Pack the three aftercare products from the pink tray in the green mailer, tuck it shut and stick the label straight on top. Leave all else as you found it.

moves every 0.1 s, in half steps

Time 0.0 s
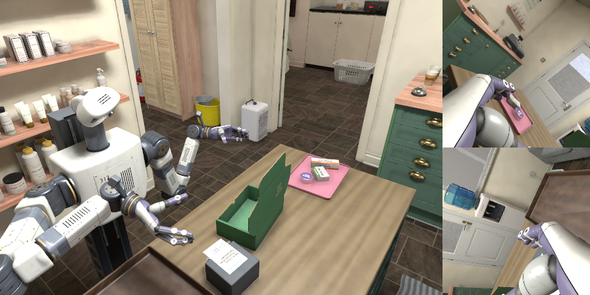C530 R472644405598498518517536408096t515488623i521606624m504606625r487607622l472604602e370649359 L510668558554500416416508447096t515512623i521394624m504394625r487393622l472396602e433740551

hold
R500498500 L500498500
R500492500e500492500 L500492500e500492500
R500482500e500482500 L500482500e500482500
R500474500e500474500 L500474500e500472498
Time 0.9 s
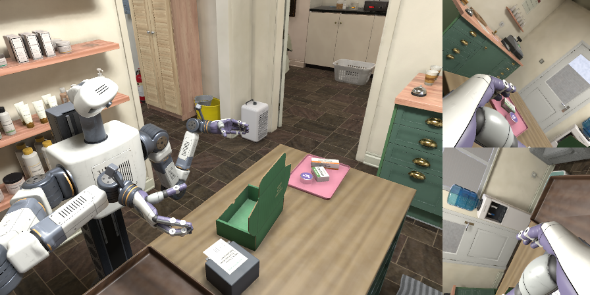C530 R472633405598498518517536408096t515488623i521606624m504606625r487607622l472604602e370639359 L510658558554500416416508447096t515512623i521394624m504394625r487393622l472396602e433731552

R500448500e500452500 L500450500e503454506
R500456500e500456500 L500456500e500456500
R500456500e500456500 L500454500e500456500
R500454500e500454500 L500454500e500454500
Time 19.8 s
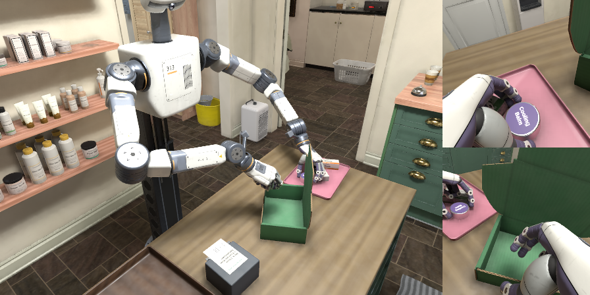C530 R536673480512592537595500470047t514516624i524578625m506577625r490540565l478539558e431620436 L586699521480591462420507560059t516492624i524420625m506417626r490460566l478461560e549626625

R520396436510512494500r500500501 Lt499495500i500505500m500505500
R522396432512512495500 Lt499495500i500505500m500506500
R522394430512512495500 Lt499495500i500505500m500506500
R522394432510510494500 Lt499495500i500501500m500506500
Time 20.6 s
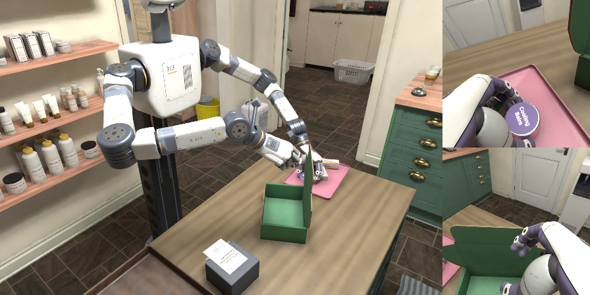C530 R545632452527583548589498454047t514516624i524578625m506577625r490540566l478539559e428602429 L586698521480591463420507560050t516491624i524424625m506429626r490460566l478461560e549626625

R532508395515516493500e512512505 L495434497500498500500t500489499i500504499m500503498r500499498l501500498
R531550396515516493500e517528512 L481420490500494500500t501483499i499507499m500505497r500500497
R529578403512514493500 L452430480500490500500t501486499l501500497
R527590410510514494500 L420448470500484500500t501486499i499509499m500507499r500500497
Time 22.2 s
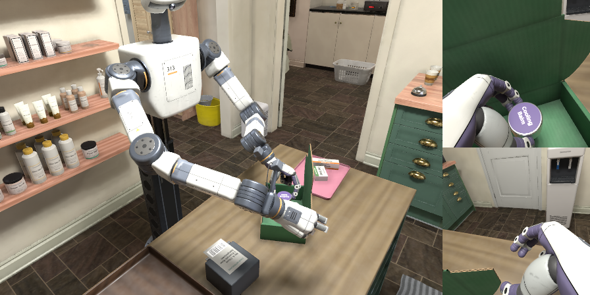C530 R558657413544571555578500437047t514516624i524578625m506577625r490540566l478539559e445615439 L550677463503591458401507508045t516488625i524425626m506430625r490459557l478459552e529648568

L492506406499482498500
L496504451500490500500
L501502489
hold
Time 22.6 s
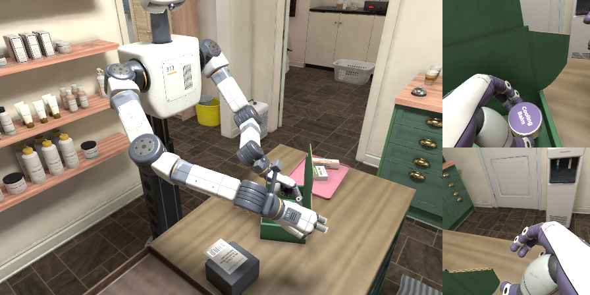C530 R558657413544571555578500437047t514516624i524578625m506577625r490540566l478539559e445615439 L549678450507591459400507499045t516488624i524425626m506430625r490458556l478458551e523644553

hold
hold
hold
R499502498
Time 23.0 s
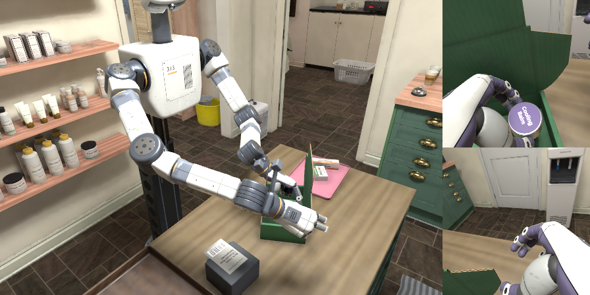C530 R558657413544571555578500437047t514516624i524578625m506577625r490540566l478539559e445615439 L549678450507591458400507499045t516488624i524425626m506430625r490458556l478458551e523644553

R499500498 L500500500
L500500500
hold
hold
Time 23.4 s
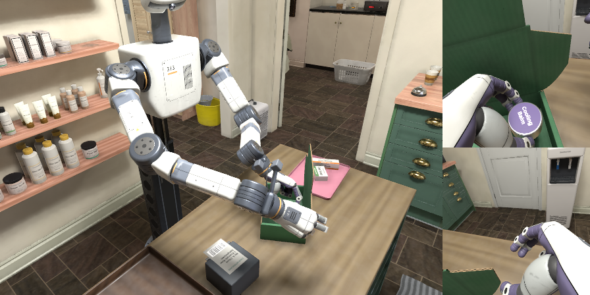C530 R558657413544571555578500437047t514516624i524578625m506577625r490540566l478539559e445615439 L549678450507591458400507499045t516488624i524425626m506430625r490458556l478458551e523644553

L499526506
L501552510
L499568511
L499564506
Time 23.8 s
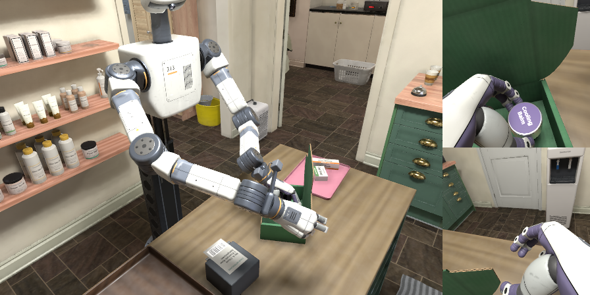C530 R558657413544571555578500437047t514516624i524578625m506577625r490540566l478539559e445615439 L549688452507591458400507499045t516488624i524425626m506430625r490458556l478458551e521646555

L498558501e490506501
L500552500e500498497
L500540500e505494496
L501530502e505494496
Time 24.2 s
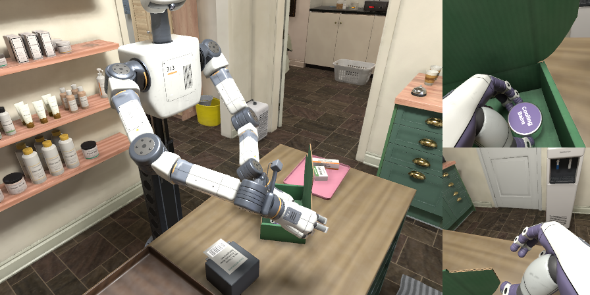C530 R558657413544571555578500437047t514516624i524578625m506577625r490540566l478539559e445615439 L549698452507591458400507499045t516488624i524425626m506430625r490458556l478458551e520646555

L501516502e503496497
hold
hold
L500508500
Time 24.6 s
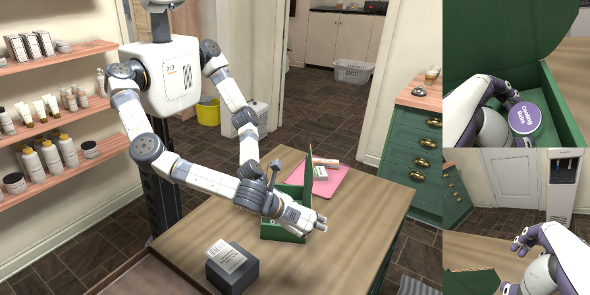C530 R558657413544571555578500437047t514516624i524578625m506577625r490540566l478539559e445615439 L549699452507590458400508499045t517487624i524425626m506431625r490458556l478458551e521646554

hold
R502502499 L502502499500500500500t499486499i499510498m501504499r500499500
hold
hold
hold
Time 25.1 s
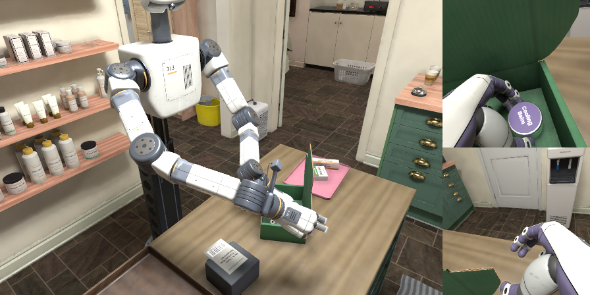C530 R558657413544571555578500437047t514516624i524578625m506577625r490540566l478539559e445615439 L549698451507590458400507499045t516488624i524426625m507430625r490457556l478458551e521646554

hold
L500500500
hold
hold
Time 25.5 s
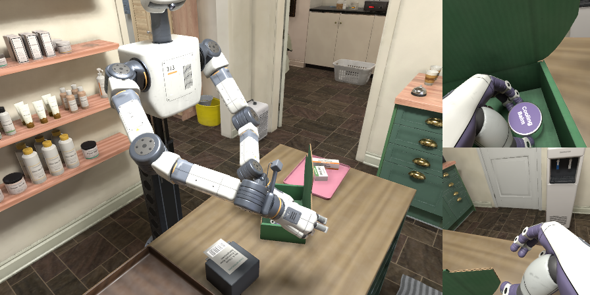C530 R558657413544571555578500437047t514516624i524578625m506577625r490540566l478539559e445615439 L549698451507590458400507499045t516488625i524426625m507430625r490457556l478458551e521646554

hold
L500500500
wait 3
Lt501487499i498508499
Lt500494500i499504500m500502500
Lt500501500i500499500m500499500
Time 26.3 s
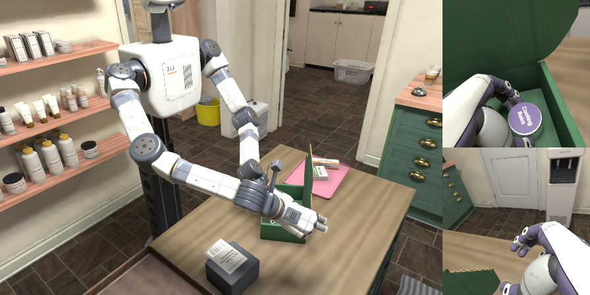C530 R558657413544571555578500437047t514516624i524578625m506577625r490540566l478539559e445615439 L549698451507590458400507499046t516488625i524425626m507430626r490457556l478458551e521646554

Lt500503500i501498500m500497500
Lt500504500i500496500m500495500
Lt500512499i500486499m500480499r500502502l500501501
Lt499515500i500482500m500477500r500501504l501502505
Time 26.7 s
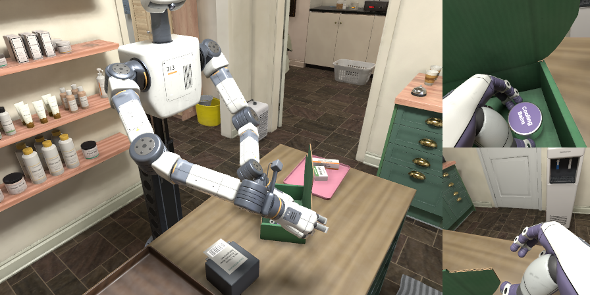C530 R558657413544571555578500437047t514516624i524578625m506577625r490540566l478539559e445615439 L549698451507590458400508499057t516493625i524420626m507423626r490458556l478458551e521646554

Lt499508500m500482500l500501504
Lr500501506l501502504
Li499499500l501501505
Lr500501505l501501504
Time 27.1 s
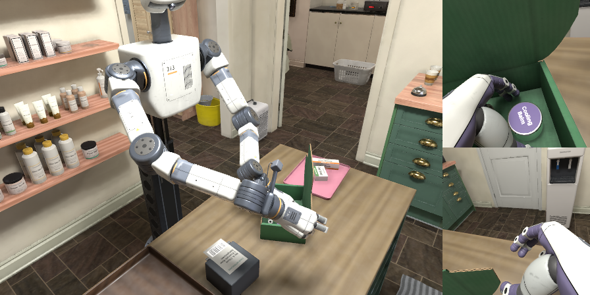C530 R558657413544571555578500437047t514516624i524578625m506577625r490540566l478539559e445615439 L549698451507590458400508499081t515501625i524405626m507405626r490460563l479461557e521646554

Lr500500502l500500502
Lr500500502l500500501
L498476501
L496442501
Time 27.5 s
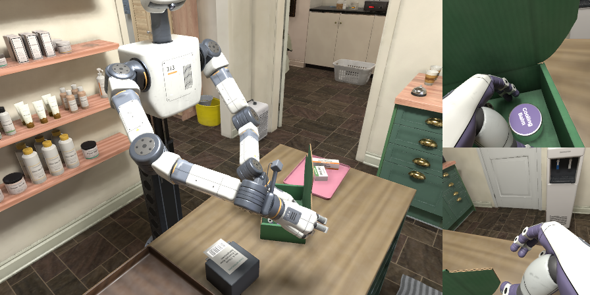C530 R558657413544571555578500437047t514516624i524578625m506577625r490540566l478539559e445615439 L549695452507590458400507499081t515501625i523406626m507405626r490460566l479461559e521646555

L497416505
L499410514503500500500e529488510
L502426546503498500500e535498536
L506454586e537514573
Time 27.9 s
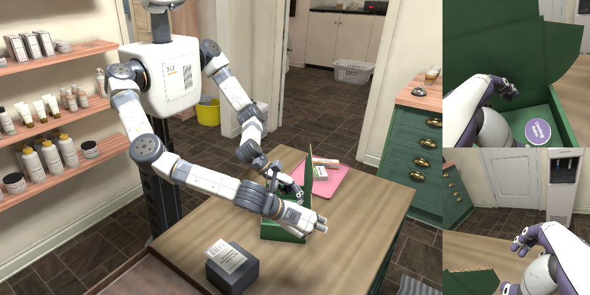C530 R558657413544571555578500437047t514516624i524578625m506577625r490540566l478539559e445616439 L549679458508591459400508498081t515501625i523406626m507405626r490460566l479461559e527644558

L511478616501496502500e535522601
L513490628503496500500e531520612
L511492629e528514615
L510494627503496500500e524508616
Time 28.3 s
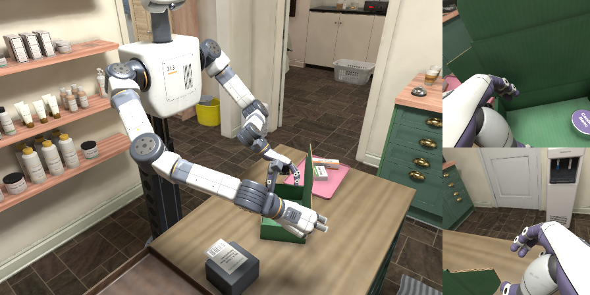C530 R558657413544571555578500437047t514516624i524578625m506577625r490540566l478539559e445615439 L551676483509591460400508496081t515501625i523406626m507405626r490460566l479461559e533648580

L520496624e522498617
L531500622503496500500e520488618
L552506613503496500500e521476613
L574510598503496500500e522468601
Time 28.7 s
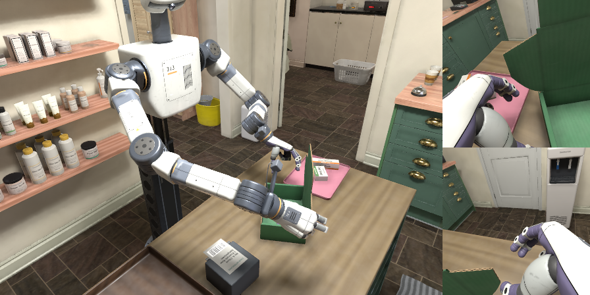C530 R558657413544571555578500437047t514516624i524578625m506577625r490540566l478539559e445615439 L559676507510592461401508494081t515501625i523406626m507405626r490460566l479461559e538646604

L595516580503496500500e522462583
L608520564503496500500e520462564
L613522551503496500500e518464547
L616524549e517466536
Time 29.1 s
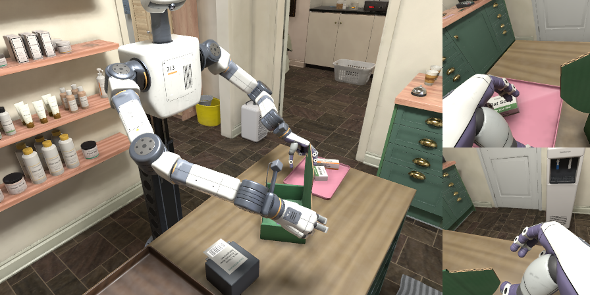C530 R558657413544571555578500437047t514516624i524578625m506577625r490540566l478539559e445615439 L581680519510592463401508491081t515501625i523406626m507405626r490460566l479461559e542639618

L618524548502496499500e516468528
L615522547
L585514536500496500500
L538506518
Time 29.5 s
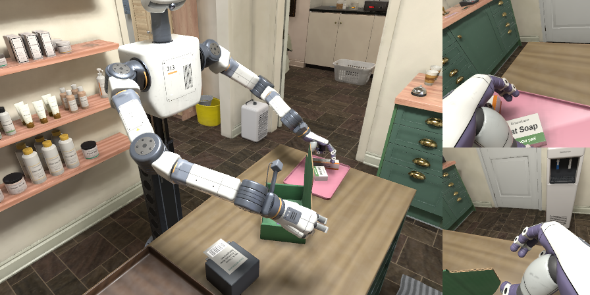C530 R558657413544571555578500437047t514516624i524578625m506577625r490540566l478539559e445615439 L600684528511593464401507489081t515501625i523406626m507405626r490460566l479461559e545633622

hold
L497500500
hold
hold
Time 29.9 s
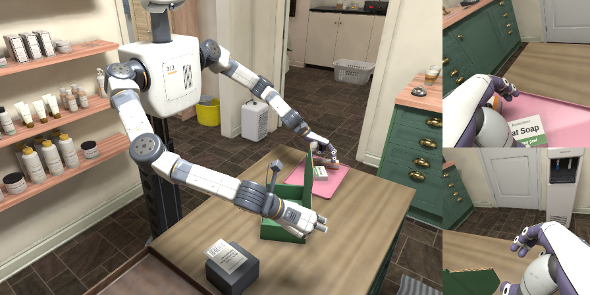C530 R558657413544571555578500437047t514516624i524578625m506577625r490540566l478539559e445615439 L600684528511593464401508489081t515501625i523406626m507405626r490460566l479461559e545633622

hold
hold
L500500500
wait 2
L500526500500512500500t500496500i500504500m500504500
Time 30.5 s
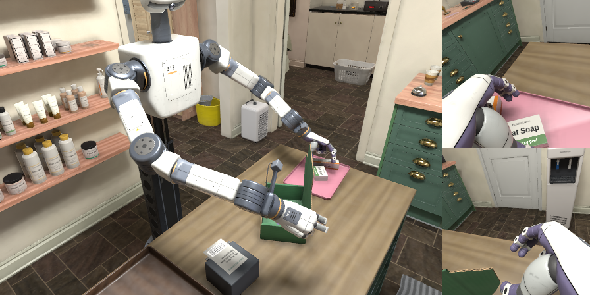C530 R558657413544571555578500437047t514516624i524578625m506577625r490540566l478539559e445615439 L600684528511592464401508490081t515501625i523406626m507405626r490460566l479461559e545633622

L500552500500522500500
L500558500500520500500m500504500
L499548498t500496500i500504500m500504500
L499540498499504498500m500505500
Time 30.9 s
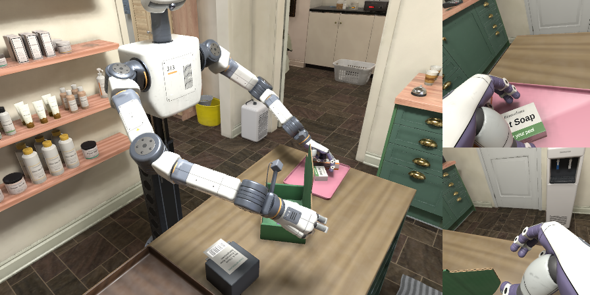C530 R558657413544571555578500437047t514516624i524578625m506577625r490540566l478539559e445615439 L600695528507592463400508501071t515496625i523411626m507411626r490460566l479461559e543635622

L498536501t500496500i500504500
L500522500t500497500i500504500m500505500
Lt500497500i500504500m500505500
Lt500496500i500504500m500505500
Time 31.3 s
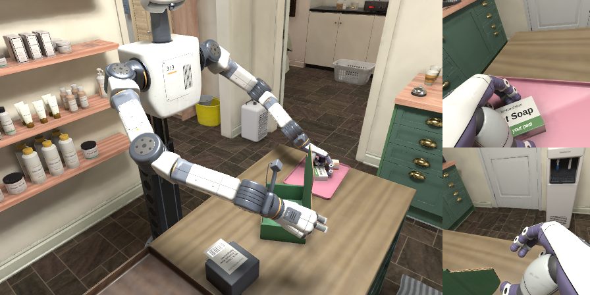C530 R558657413544571555578500437047t514516624i524578625m506577625r490540566l478539559e445615439 L600699528507592462400508501063t515494625i523416626m507417626r490460566l479461559e542637622

Li500504500m500506500
Lt499496500i500504500m500506500
Lt499496500i500504500m500506500
Lt499496500i500505500m500506500
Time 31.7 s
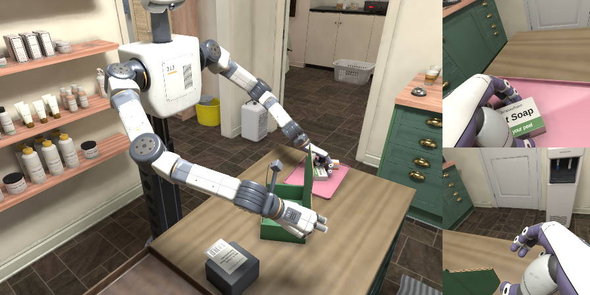C530 R558657413544571555578500437047t514516624i524578625m506577625r490540566l478539559e445615439 L600699528507592462400508501054t516491625i523420626m507423626r490460566l479461559e542637622

L500502500t499496500i500505500m500500499
Lt499495500i500505500e504496499
L500496500t499500500i500505500
L502474499t500498500i500502500m500502500
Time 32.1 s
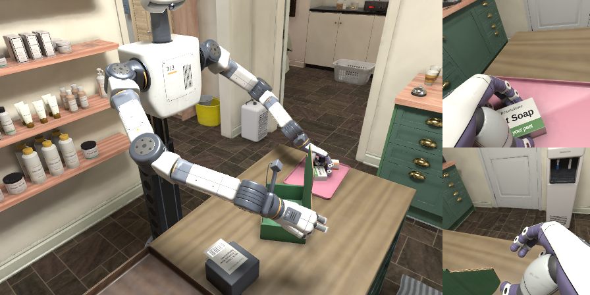C530 R558657413544571555578500437047t514516624i524578625m506577625r490540566l478539559e445615439 L600698528507592462400508501051t515490625i523425626m507422625r490460566l479461559e542636622

L499446498t501493499i500504499m500505499r500500499l500500499
L486426493t502486499i500505499m500507499r500500497l501500497
L467426488t501485499i500507499m500508499
L436442473t500489499i500507499m500507499r500500497e506494501
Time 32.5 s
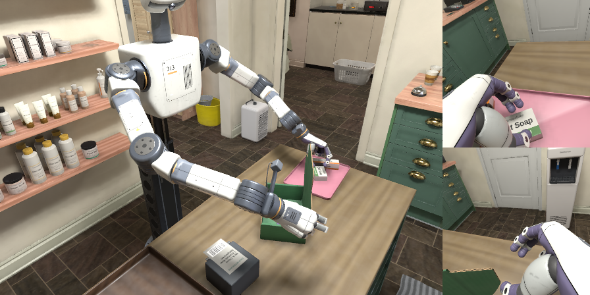C530 R558657413544571555578500437047t514516624i524578625m506577625r490540566l478539559e445615439 L596684526508592462400509501031t516477624i523431625m507430624r490460563l479461557e544633624

L414462462501502502500t499499500i500503500m500502501r500500503l500500503
L436482470t499499501i500503501m500502502
L474494488m500502501
Lt500497500i500503500m500504500
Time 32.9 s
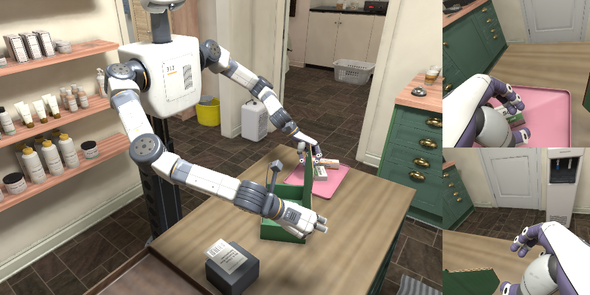C530 R558657413544571555578500437047t514516624i524578625m506577625r490540566l478539559e445615439 L585681521507593463400508502026t515475624i523435626m507434625r490460566l479461560e544634623

Lt500495500i500506500m500506500
L501500502t500495500
Li500505500m500505500
Lt500496500i500506500m500505500
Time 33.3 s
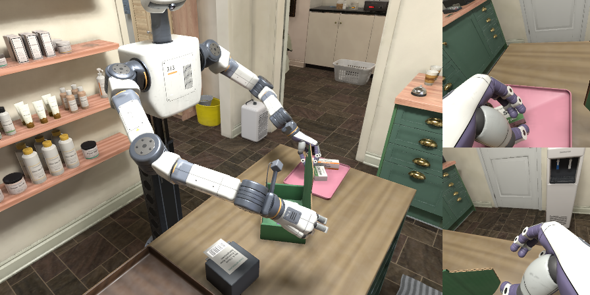C530 R558657413544571555578500437047t514516624i524578625m506577625r490540566l478539559e445615439 L585681521507593463400508502015t515470624i523441625m507440625r490460566l479461560e544634623

Lt500496500i500505500m500505500
L500500500t500495500i500506500m500505500
Lt500495500i500506500m500506500
Lt500495500m500506500
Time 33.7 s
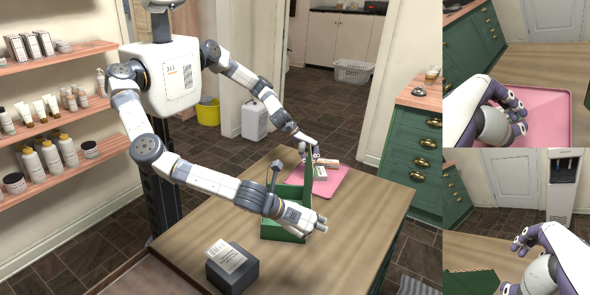C530 R558657413544571555578500437047t514516624i524578625m506577625r490540566l478539559e445615439 L585681521507593463400508502003t516464624i524447626m507446626r490460566l479461560e544634623

Lt499497500i500502500m500502500
L511502507500498500500t499512500i500488499m500484500
L527506517500494500500t500525500i502471500m500474500
L540510526500492500500t500535500i501466501m500462500
